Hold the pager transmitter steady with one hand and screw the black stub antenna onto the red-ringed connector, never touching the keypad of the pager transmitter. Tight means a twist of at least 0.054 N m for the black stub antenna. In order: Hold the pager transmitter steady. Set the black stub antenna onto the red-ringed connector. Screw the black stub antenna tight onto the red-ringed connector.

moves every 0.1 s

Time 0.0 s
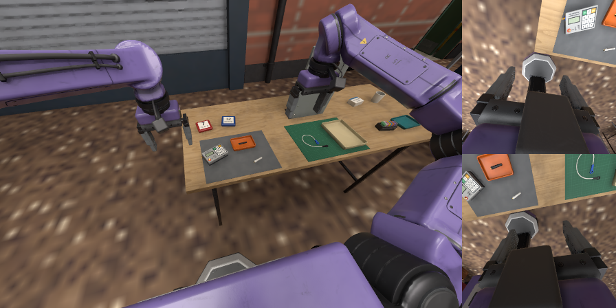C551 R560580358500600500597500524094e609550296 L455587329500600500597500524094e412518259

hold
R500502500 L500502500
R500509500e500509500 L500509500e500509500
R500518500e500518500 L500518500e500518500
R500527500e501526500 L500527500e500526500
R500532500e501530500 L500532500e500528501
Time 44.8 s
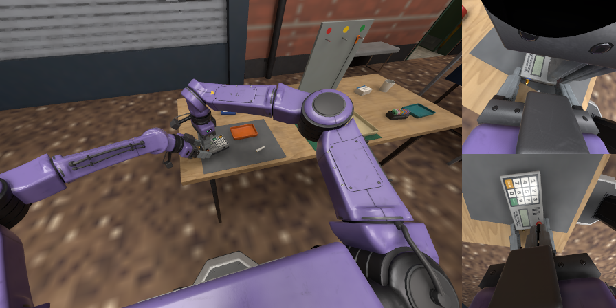C550 R475618354500600500548499413008e551554319 L473629360561568542557500418071e390568272

R500501500500571500500
R500501500500571500500
R500501499500571500500
R500501499500572499500
R500501499500571499500
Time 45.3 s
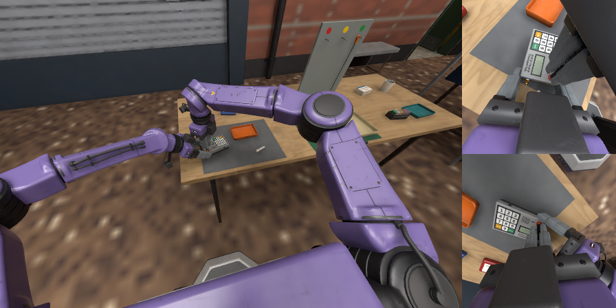C550 R475618354500600500449500414008e551555320 L473629360561568542557500418071e390568272

R500501499500571499500
R500501499500571500500e501509503
R500501499500572500500
R500501500500572500500
R500501500500571500500
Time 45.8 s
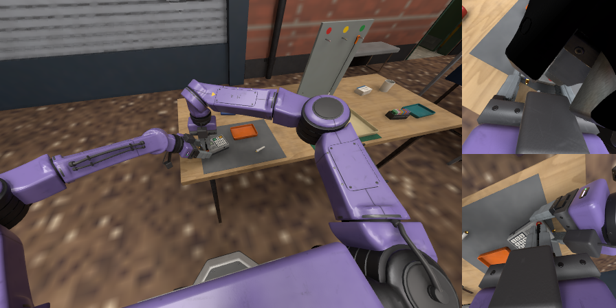C550 R475618354500600500400500502008e552558320 L473629359561568542557500418071e390568272

R500501500500571500500
R500501500500571500500
R500501500500571500500
R500501500500571500500
R500501500500571500500
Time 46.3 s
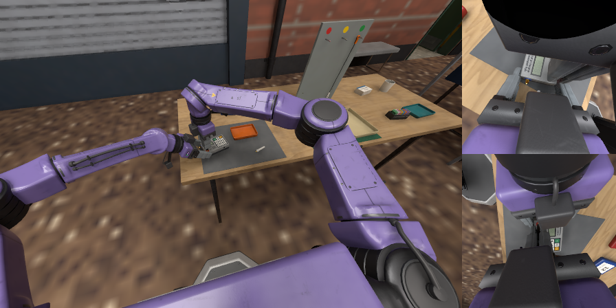C550 R475618354501600500451500587008e552560321 L473629360561568542557500418071e390568272

R500501500500572500500
R500501500500572500500
R500501500500568500500
R500501500500548500500
hold
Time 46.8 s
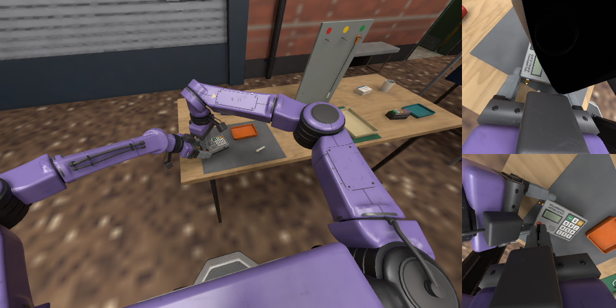C550 R475618354501600500545500589008e552563321 L473629360561568542557500418071e390568272

R500501500500508500500
hold
hold
hold
R500501500500500500510
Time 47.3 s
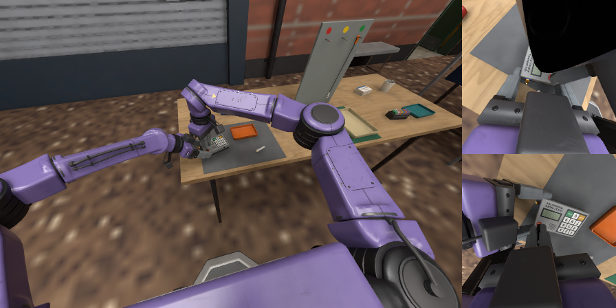C550 R475618354501600500552500586010e552563321 L473629360561568542557500418071e390568272

hold
hold
R499499499
R499499499500487500500
R500499499500465501500
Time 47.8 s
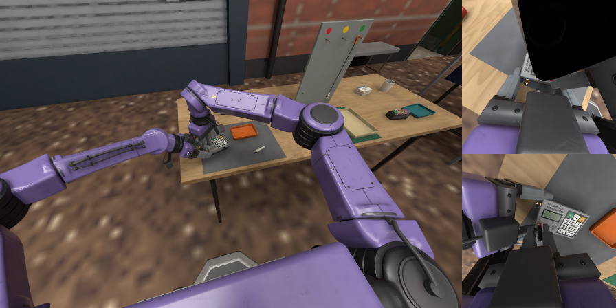C550 R475618354501600500546500589018e552563321 L473629359561567542557500418071e390568272

R500499500500444501500
R501499500500433500500
R500499500500430500500
R500500499500429500500
R500500500500429500500
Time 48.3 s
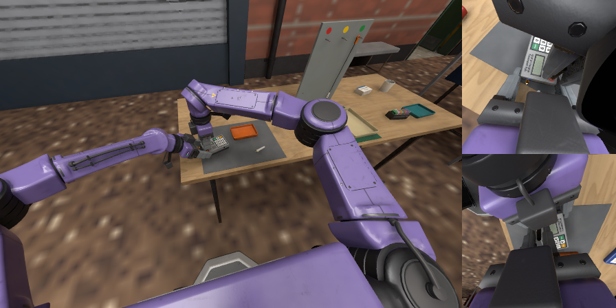C550 R475618354500600500453500588018e552561321 L473629359561567542557500418071e390568272

R500500499500428500500
R500499500500428500500
R500499500500429500500
R500499500500429500500
R500500500500429500500
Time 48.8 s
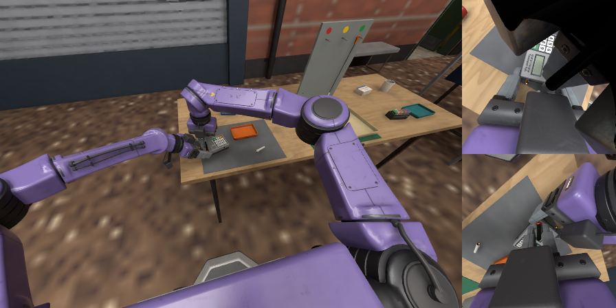C550 R475618354501600500400501503018e551558320 L473629359561567542557500418071e390568272

R500499500500429501500
R500499499499429501500
R500499500500429500500
R500500500500428500500
R500500500500428500500
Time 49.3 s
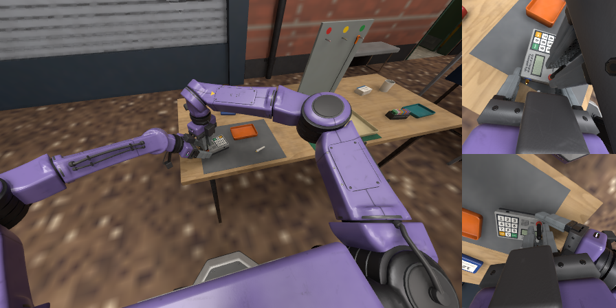C550 R475618354500600500447500415018e551556320 L473629359561567542557500418071e390568272

R500500499500429500500
R500499499500429500500
R500499499500429500500
R500499500500429500500
R500500500499429500500
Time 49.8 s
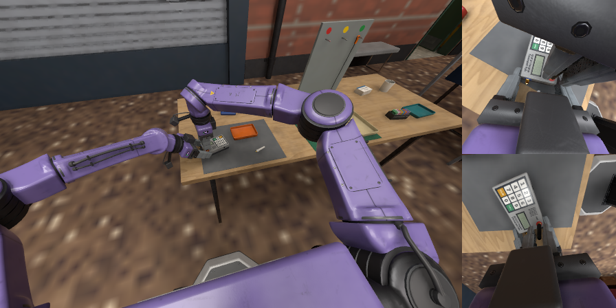C550 R475618354501600500547500412018e551554319 L473629359561567542557500418071e390568272

R500500500499429500500
R501500500499429500500
R501499500500428500500
R500499500500428500500
R500500500500441500500
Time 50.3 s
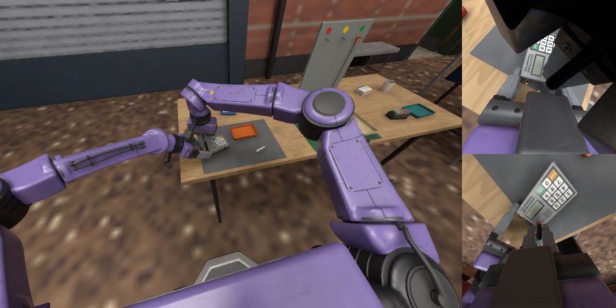C550 R475618354501600500600499496018e550553319 L473629359561567542557500418071e390568272

R500500500500464500500
hold
R500500499500496500500
R500500499
hold
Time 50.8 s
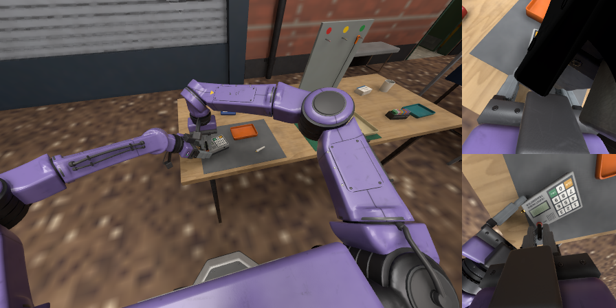C550 R475618354501600500598499518018e550553319 L473629359561567542557500418071e390568272

R500500500500500500482
hold
hold
hold
R500500500500504500500
R500500500500523500500
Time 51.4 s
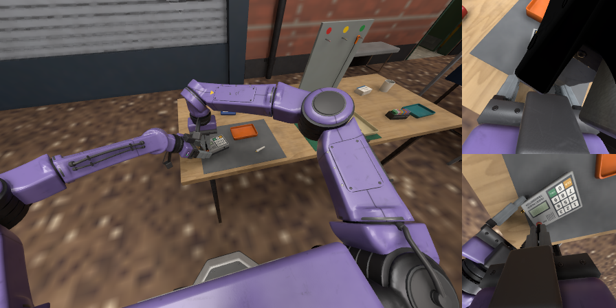C550 R475618354501600500599499516007e550553319 L473629360561567542557500418071e390568272

R500500500500546500500
R500500500500563500500
R500500500500569500500
R500500500500571500500
R500500500500571500500
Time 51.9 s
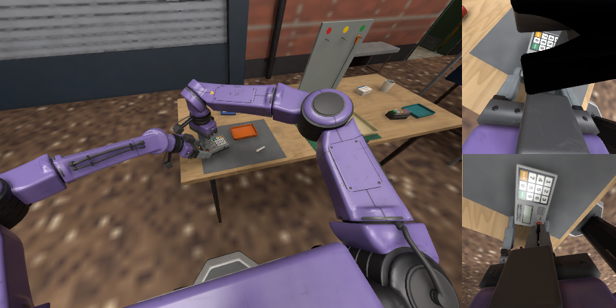C550 R475618354501600500573499432007e550554319 L473629360561568542557499418071e390568272

R500501500500571500500
R500501499501571500500
R500501499501571500500
R500501500500571500500
R500501500500571500500
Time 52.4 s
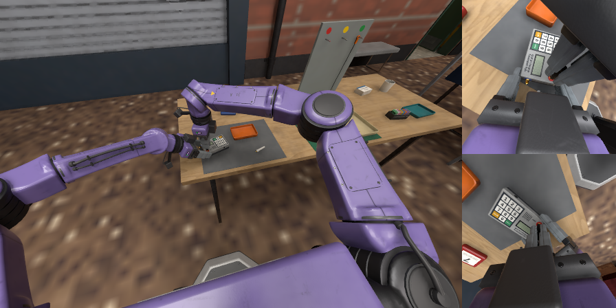C550 R475618354500600500478500402007e551555319 L473629360561568542557500418071e390568272

R500501500500572500500
R500501500500572500500
R500501500500571500500
R500501500500571500500
R500501500500571500500e501507502
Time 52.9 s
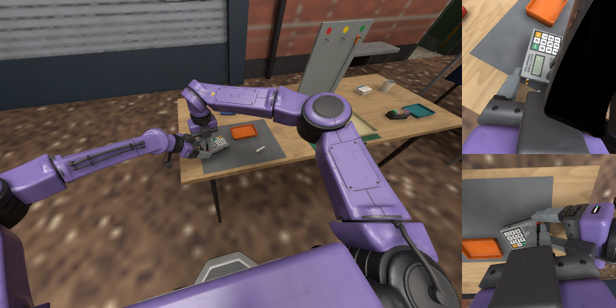C550 R475618354500600500405500470007e551556320 L473629360561568542557500418071e390568272

R500501500500571500500
R500501500500571500500
R500501500500571500500
R500501500500572500500
R500501500500572500500
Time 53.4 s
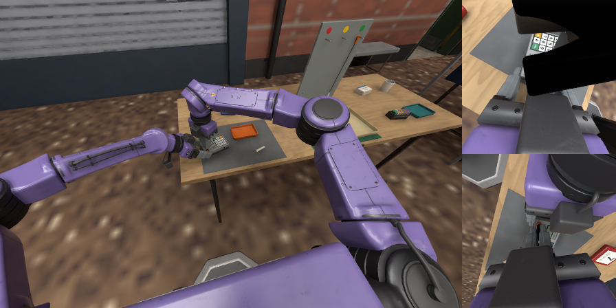C550 R475618354500600500426500568007e552559320 L473629360561568542557500418071e390568272

R500501500500572500500
R500501500500571500500
R500501500500571500500
R500501500500572500500
R500500500500568500500
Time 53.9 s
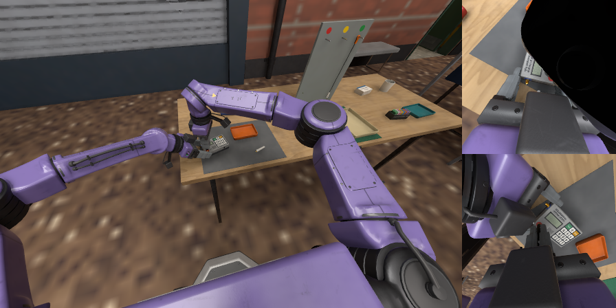C550 R475618354500600500521500598008e552561321 L473629360561568542557500418071e390568272

R500500500500549500500
R500500500500526500500
hold
hold
hold
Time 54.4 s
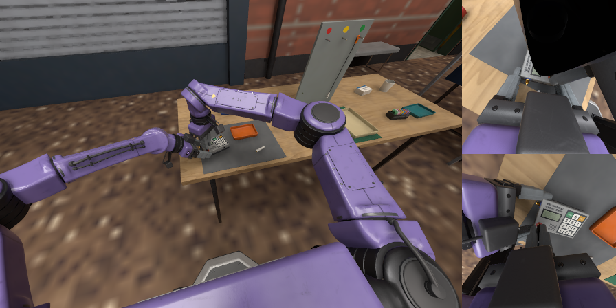C550 R475618354500600500551500586008e552562321 L473629359561568542556500417071e390568272

R500501499500500500517
hold
hold
R500499500
L500499500501500499514
R500494500
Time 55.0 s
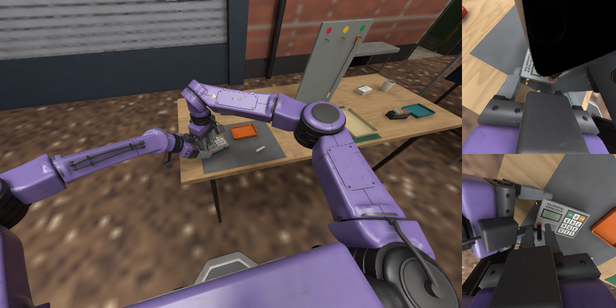C550 R475618354500600500551500586025e552562321 L473628360561567542557500418079e390568272

R500489499
R501479498 L498498498
R503470496500500500508 L496494496
R509464489 L491487493
R516462479500500500511 L488481491
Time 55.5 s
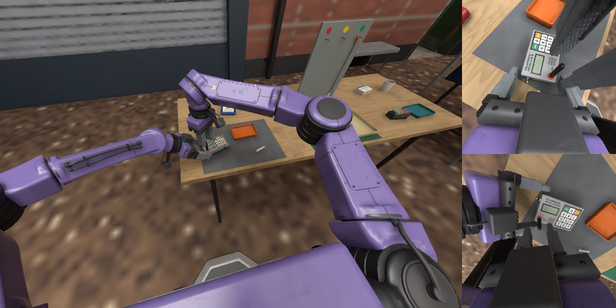C550 R476609353500600500551500586033e554558320 L471627358561567542557500418085e389568271

R524462470 L484475489
R527464466500500500504 L481472487499501501505e484492480
R525471470 L476466484e481492475
R518479477e521493496 L472463481500500500503
R510488487 L470461480500500500500
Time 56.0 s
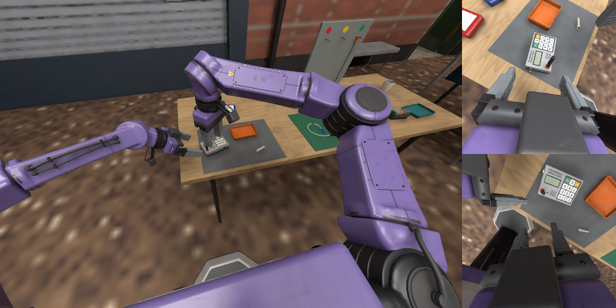C550 R486596341500600501551500586047e566551318 L463614353561567542557500418093e381564262

R504495494 L471463480
L477470484
L484478489
L491488494
hold
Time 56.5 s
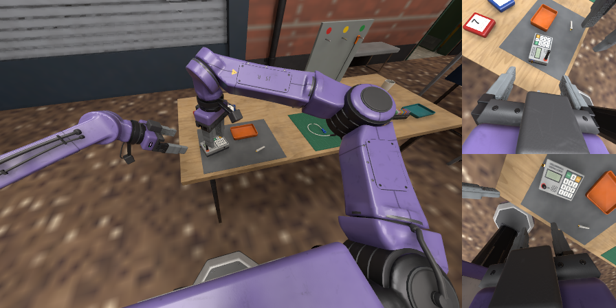C550 R487595340500600500551500586047e567551318 L454602347561567542557500418093e376561252

hold
hold
hold
hold
hold
